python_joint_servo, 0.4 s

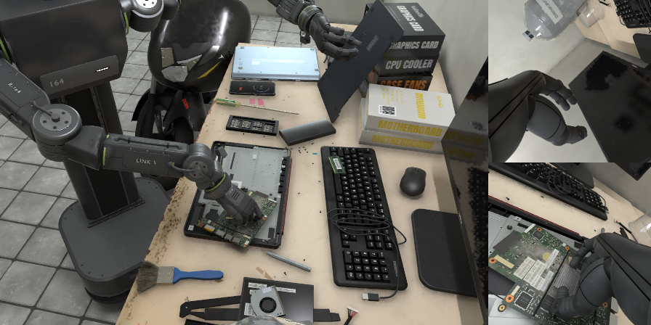R joints 73 -13 -94 44 60 -43 45, 590 194 20, -8 13 -99, 89 45 -1, 19, tips 14 16 92, 15 59 92, 5 38 54, -8 36 48, -19 34 44. L joints 50 102 -50 108 40 -8 -33, 544 522 354, 82 57 -8, -57 82 6, 32, tips 13 -17 105, 20 -62 105, 5 -62 105, -8 -34 56, -18 -33 50. Torso joints 642. Camera 1103 -155 798, -60 40 -69, 56 83 1
right.servo_j([1.269, -0.220, -1.644, 0.775, 1.052, -0.759, 0.777])
right.gripper.move(0.019)
right.move_thumb(0.014, 0.016, 0.092)
right.move_index(0.015, 0.059, 0.092)
right.move_middle(0.005, 0.038, 0.054)
right.move_ring(-0.008, 0.036, 0.048)
right.move_little(-0.019, 0.034, 0.044)
left.servo_j([0.879, 1.776, -0.869, 1.886, 0.707, -0.141, -0.575])
left.gripper.move(0.032)
left.move_thumb(0.013, -0.017, 0.105)
left.move_index(0.020, -0.062, 0.105)
left.move_middle(0.005, -0.062, 0.105)
left.move_ring(-0.008, -0.034, 0.056)
left.move_little(-0.018, -0.033, 0.050)
torso.move(0.642)

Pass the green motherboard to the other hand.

right.servo_j([1.311, -0.192, -1.627, 0.847, 1.052, -0.807, 0.795])
right.gripper.move(0.004)
right.move_thumb(0.015, 0.028, 0.088)
right.move_index(0.017, 0.046, 0.087)
right.move_ring(-0.008, 0.037, 0.047)
right.move_little(-0.019, 0.035, 0.043)
left.servo_j([0.965, 1.708, -1.004, 1.849, 0.486, 0.051, -0.745])
left.gripper.move(0.033)
left.move_middle(0.006, -0.062, 0.105)
left.move_ring(-0.009, -0.034, 0.056)
left.move_little(-0.018, -0.032, 0.050)
